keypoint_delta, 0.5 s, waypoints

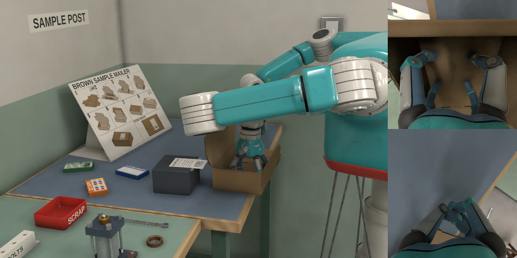R 213 536 1582, 10 97 21, 85 3 -52, 0, tips 0 24 80, -12 0 95, 0 -1 108, -100 0 105. L 143 538 1212, -3 100 1, -92 -3 -40, 76, tips 0 45 123, 44 0 123, 0 -44 123, -45 0 123. Base. Camera 554, -1 30 95, 100 4 0

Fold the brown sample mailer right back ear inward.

R484462500502500501505498508t500499505i494500487m500489488r499500499 L487500504497499499505500503t500500500i500500500m500500500r500500500 B500500500
